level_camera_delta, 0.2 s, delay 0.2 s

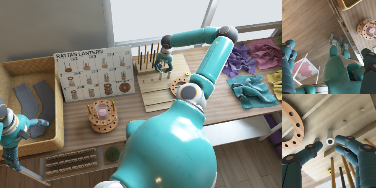R 168 1053 817, 0 100 0, -94 0 34, 24, tips 0 -22 146, 12 20 147, -12 20 147. L -317 665 218, 0 100 1, 39 -1 92, 126, tips 0 75 145, 12 -74 147, -12 -74 147. Base. Camera 1162, 3 85 52, 100 -4 0

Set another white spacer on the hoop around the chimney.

R500526501500500500500t500500500i500499500m500501500 L500500500 B500500500
